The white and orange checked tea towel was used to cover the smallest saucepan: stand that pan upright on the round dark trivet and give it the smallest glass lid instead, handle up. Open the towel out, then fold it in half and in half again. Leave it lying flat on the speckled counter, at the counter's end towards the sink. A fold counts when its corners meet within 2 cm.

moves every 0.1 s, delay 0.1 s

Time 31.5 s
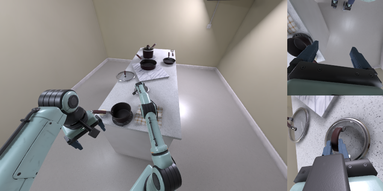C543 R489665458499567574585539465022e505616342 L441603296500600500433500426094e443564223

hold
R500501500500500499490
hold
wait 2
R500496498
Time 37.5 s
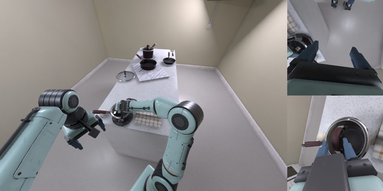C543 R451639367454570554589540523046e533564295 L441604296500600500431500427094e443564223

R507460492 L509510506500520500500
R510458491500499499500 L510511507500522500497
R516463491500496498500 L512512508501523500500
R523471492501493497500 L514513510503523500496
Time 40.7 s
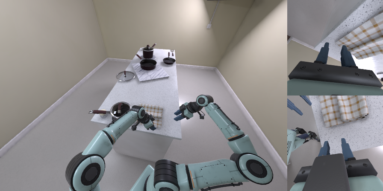C543 R559647348455588512525500597037e599612269 L518658338544589510473502596037e456596270

R531516495499494497500 L531518515503516497500
R522512496499495498500 L522513510502511498500
R512506497 L512506506
R505502499500499499500
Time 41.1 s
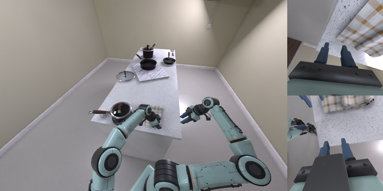C543 R569652346457590508518500598037e600615269 L528664343548588505490500599037e462605275

L500501501
L499500500500500500500
hold
L500500500
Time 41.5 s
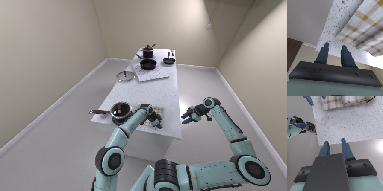C543 R570653346457590508517500598037e600615269 L529664343548588504491500600037e464607276

hold
L501501501
L502504503500501500500
L504510506500502501497
L507521511500504501500
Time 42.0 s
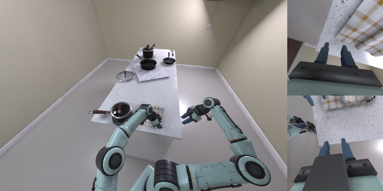C543 R570653346457590508517500598037e600615269 L530665344548588504492500600034e466608277

L509530514500505502500
L507531512
L505524506
L501514502
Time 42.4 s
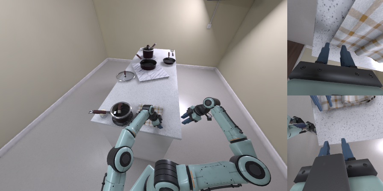C543 R570653346457590508517500598037e600615269 L532675348546589501497500600034e473618279

hold
hold
hold
L500503500499499500493
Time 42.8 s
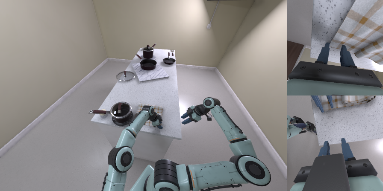C543 R570653346457590508517500598037e600615269 L532675349547588502497499600034e473619280

L500502499499498500490
L500502499499497500490
L500502498499496500490
L500502499499496500493
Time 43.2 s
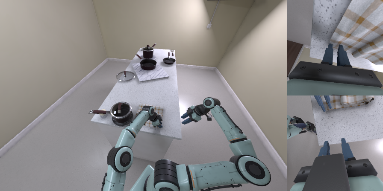C543 R570653346457590508517500598037e600615269 L532675348547588504494499600014e472617279

L500502499499496500493
L499503499499496500495
hold
hold
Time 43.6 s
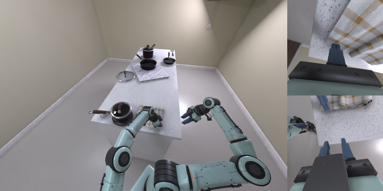C543 R570653346457590508517500598037e600615269 L532675348547588506489499599000e470616279

L499501499499499501500
L498496500499498501500
L495490501
L489480505500494500500
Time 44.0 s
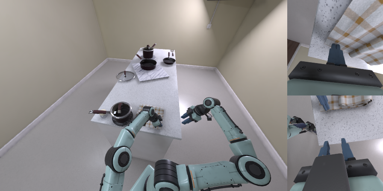C543 R570653346457590508517500598037e600615269 L532675348546588506488500599000e470616279

L484473508501489500500
L478471512501483500500
L475474513501479501500
L472476514501477501500
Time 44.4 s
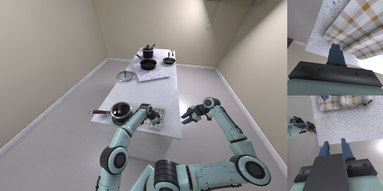C543 R570653346457590508517500598037e600615269 L525665352544588514472499596000e466608277

L472477514502477501500
L472477514502477501500
L474479513502479500500
L479483511501483500500
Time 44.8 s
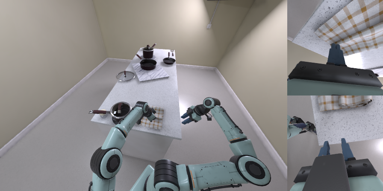C543 R570653346457590508517500598037e600615269 L516657357538588527447497585000e463600273

L485488508501488500500
L492493504500493501500
L497497502
hold
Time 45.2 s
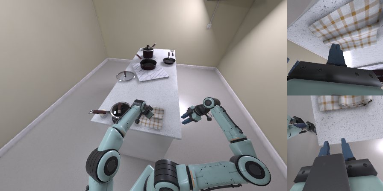C543 R570653346457590508517500598037e600615269 L512654359535588532438496578000e462598271

hold
hold
L503502498500503500506
L506504496500506500509
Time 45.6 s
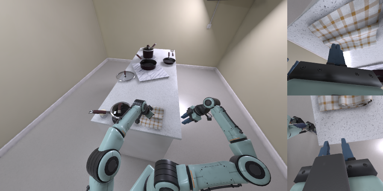C543 R570653346457590508517500598037e600615269 L512654359534589532438496578000e463598271

L512508493500512500500
L517511491500516500507
L521514489500520500500
L522515488500522500507
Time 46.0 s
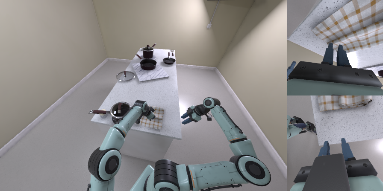C543 R570653346457590508517500598037e600615269 L517658356539589525452496588016e463601273

L522516488500522500500
L522516488500523500506
L523516488500522501500
L523516488500522501506
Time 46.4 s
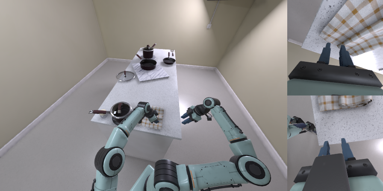C543 R570653346457590508517500598037e600615269 L525663352544589514477496597029e466607276

L523515488500521501500
L520516489499520500500
L514519492499515500500
L509523495500509500500
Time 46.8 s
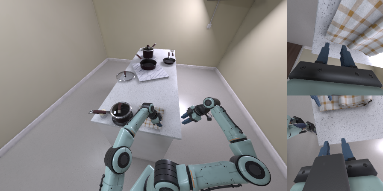C543 R570653346457590508517500598037e600615269 L531668348545589504498496600035e471613278

L504523498
L501520499500501500500
hold
L500506500
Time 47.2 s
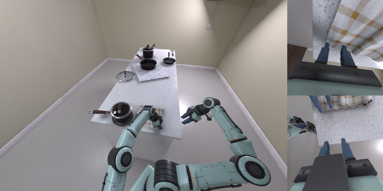C543 R570653346457590508517500598037e600615269 L533675347546589502504496600035e473618279

hold
hold
L500503500500499500493
L500502500500498500490
L500502500499497500490
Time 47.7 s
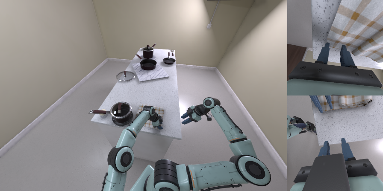C543 R570653346457590508517500598037e600615269 L533675348546589502503496600025e472617279

L500502499499496501490
L500503499499496501491
L500503499500496501492
L499503499500496500500
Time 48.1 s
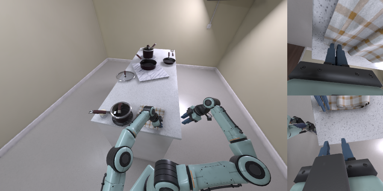C543 R570653346457590508517500598037e600615269 L533675348545589504499496600005e471616279

L499503499499496500495
hold
L500502500
L499500500
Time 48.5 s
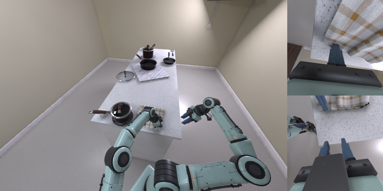C543 R570653346457590508517500598037e600615269 L533675348545589506495496600000e470615279

L498496500499498500500
L496490501498497499500
L495485502497496499500
L495484503497496499500
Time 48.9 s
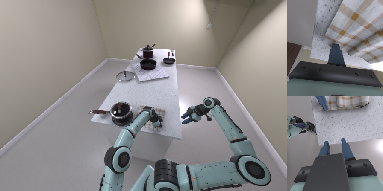C543 R570653346457590508517500598037e600615269 L532673348546589505493497600000e470614278

L497488502498497499500
L498493501499498499500
hold
hold
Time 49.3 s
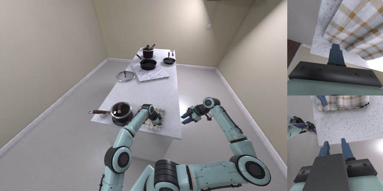C543 R570653346457590508517500598037e600615269 L531669348546588505490500599000e470613278

hold
L500500500500497500510
L500500500500493500508
L499500500500486501500
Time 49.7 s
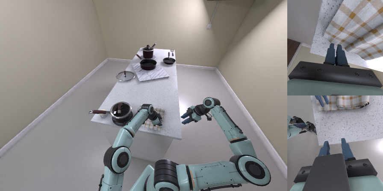C543 R570653346457590508517500598037e600615269 L531669348546588506487500599006e469612278

L499500499499481501504
L498501498499478501500
L499501498499478500505
L498501498499477501500
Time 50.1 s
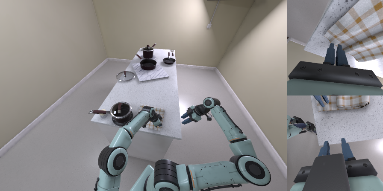C543 R570653346457590508517500598037e600615269 L530670348543589516464501593015e467605275

L499501499499477501504
L499500499500477501500
L499500499500477501504
L499500498499478501500
